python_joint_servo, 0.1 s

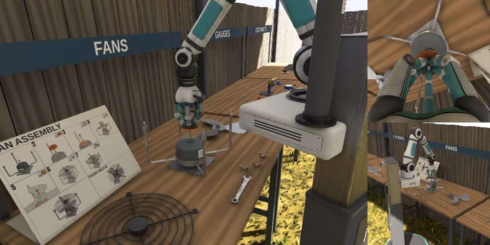R joints -34 17 126 0 37 4, 404 234 182, 0 0 -100, 87 50 0, 16, tips 0 -16 146, 14 -5 145, 10 13 145, -9 13 146, -15 -5 146. Torso joints 791. Base. Camera -349 757 526, 78 -51 -35, -57 -82 -6
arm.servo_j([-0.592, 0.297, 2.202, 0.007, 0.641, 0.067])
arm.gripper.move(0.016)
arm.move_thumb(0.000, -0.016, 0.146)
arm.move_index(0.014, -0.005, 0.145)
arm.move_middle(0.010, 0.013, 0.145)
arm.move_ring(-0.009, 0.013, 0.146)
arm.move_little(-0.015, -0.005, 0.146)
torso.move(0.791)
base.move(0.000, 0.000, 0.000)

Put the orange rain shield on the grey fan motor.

arm.gripper.move(0.002)
arm.move_thumb(0.000, -0.004, 0.139)
arm.move_index(0.000, -0.001, 0.137)
arm.move_middle(0.002, -0.001, 0.136)
arm.move_ring(-0.002, -0.001, 0.137)
arm.move_little(0.000, 0.002, 0.137)
